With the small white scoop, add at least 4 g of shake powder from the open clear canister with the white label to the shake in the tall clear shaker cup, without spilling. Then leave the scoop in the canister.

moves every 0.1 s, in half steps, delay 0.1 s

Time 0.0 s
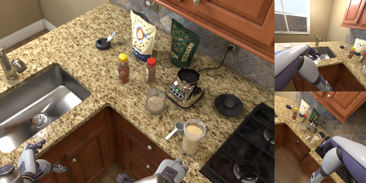C550 R520698327499600500551500586106t516488636i528615637m505616638r482616634 L432713358540575552572509431106t517512636i528385637m506384638r482384634

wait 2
Lr501510502
Lr504541499
Lr506569479
Lr505567459
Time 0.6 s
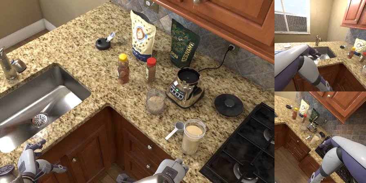C550 R520698327499600500551500586106t516488636i528615637m505616638r482616634 L432713358540575552572509431106t517512636i528385637m506384638r486427632

Lr503540464
hold
Lr500505490
Lr500503491
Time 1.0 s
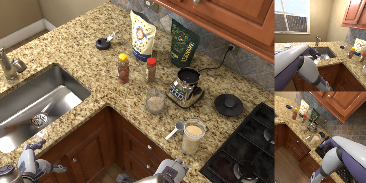C550 R520698327499600500551500586106t516488636i528615637m506616638r482616634 L432713358540575552572509431106t517512636i528385637m505384638r489467596

R512488495503504497500 L506502503503502500500t500494501i499506501m500506500
R530470489506508492500 L512506508504506502500t500489501i499511501m500512500
R540458482509512489500 L521510514508512503500t500488501i499512500m500512500
R546452476509514486500 L529516520515520505500t500488500i499510500m500512500
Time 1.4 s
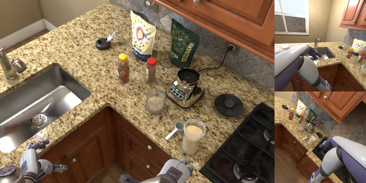C550 R525693326503600503555495583106t516488636i528615637m506616638r482616634 L433714359541574553570511429094t517504637i528394638m506393638r489469588

R546452474509516486500 L539520524518524505500t500489500i499510500m500512500
R542456475509516489500 L543522529521526505500t500489500i499511500m500512500
R534466477507512490500 L545522532522528507500t500488500i499510500m500512500
R526474481505508493500 L548522532522530507500t500489500i499510500m500512500
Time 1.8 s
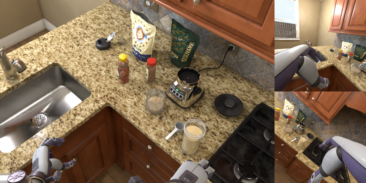C550 R535683320513599510564484575106t516488636i528615637m506616638r482616634 L444719366549568555553527419062t517488637i526409638m506410638r489469588

R516484488504506496500 L550522533522530507500t500490500i499511500m500512500
L548522532522530507500t500491500i499512500m500512500
L548524532524530505500t500491500i499507500m500505500
L547524533524528505500t500492500i499507500m500505500
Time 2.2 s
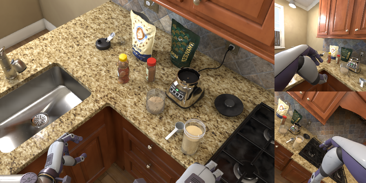C550 R538680318515598512565481573106t516488636i528615637m505616638r482616634 L453723372557562554535541416039t517477637i525421638m505423638r489469588

L547522533522528507500t500497499i500505499m500504499r500500499
L548522532522530507500t501487496i499510497m500509497r500501496
L548522532522530507500t500498499i500502499m500501499r500500501
L545522532522528507500t500492498i500504499m500503499r500501498
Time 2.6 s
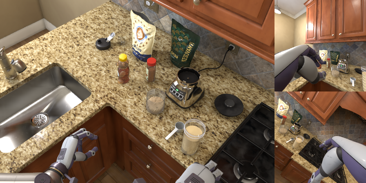C550 R538680318515598512565481573106t516488636i528615637m505616638r482616634 L466729380566556550511558419019t517466635i524430636m506430636r489470586

L544522530521526505500t499505502i500496502m500496502r500499502
L540520529520524504500t500500501i500499500m500500501r500500499
L540518529520522504500t500505502i500496501m500497501r500499502
L538516527518522505500
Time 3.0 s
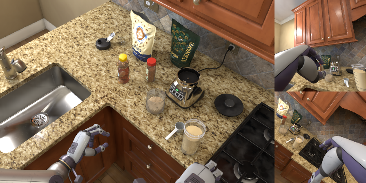C550 R538680318515598512565481573106t516488636i528615637m505616638r482616634 L475733387573552544493570429023t517468636i524428637m506428637r489470587

L537516526518522505500
L537516526517522504500
L540516526517522504500
L537516526518522505500
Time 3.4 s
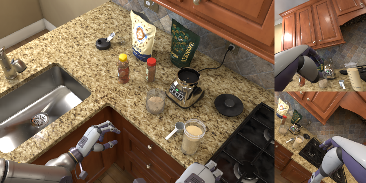C550 R538680318515598512565481573106t516488636i528615637m506616638r482616634 L483737393578550538479577440027t517470637i525426638m505427638r489469588

L540518529518524505500
L541518530520524504500
L544520530521524505500
L545520532521526505500
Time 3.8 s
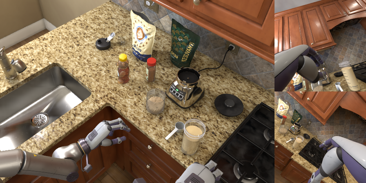C550 R538680318515598512565481573106t516488636i528615637m505616638r482616634 L493741399582549530466584457027t517470637i525426638m505427638r489469588

L547520533521528505500
L550522533522528507500
L550520533524528505500
L548520535524530505500
